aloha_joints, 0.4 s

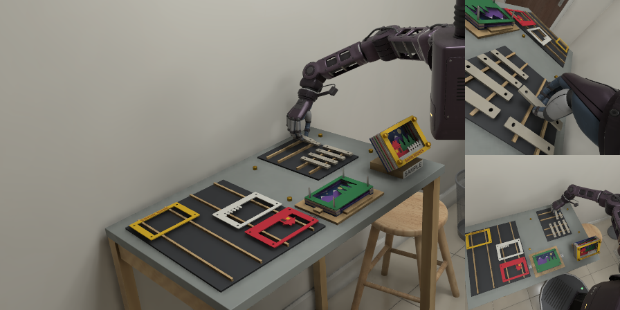R joints 71 64 -96 58 136 -57 -82, 490 -393 57, -5 3 -100, 56 83 0, 12, tips 13 28 104, 17 53 105, 3 52 105, -10 50 102, -24 48 92. Torso joints 686. Base. Camera 201 1357 834, 26 -87 -42, -96 -24 -11
[1.232, 1.121, -1.674, 1.019, 2.380, -0.993, -1.432, 0.15, 0.013, 0.028, 0.104, 0.017, 0.053, 0.105, 0.003, 0.052, 0.105, -0.010, 0.050, 0.102, -0.024, 0.048, 0.092, 0.686, 0.000, 0.000, 0.000]

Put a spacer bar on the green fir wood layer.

[1.302, 1.321, -1.727, 1.608, 2.124, -0.772, -1.061, 0.00, 0.013, 0.039, 0.101, 0.017, 0.046, 0.103, 0.004, 0.049, 0.104, -0.011, 0.048, 0.102, -0.024, 0.049, 0.092, 0.686, 0.000, 0.000, 0.000]
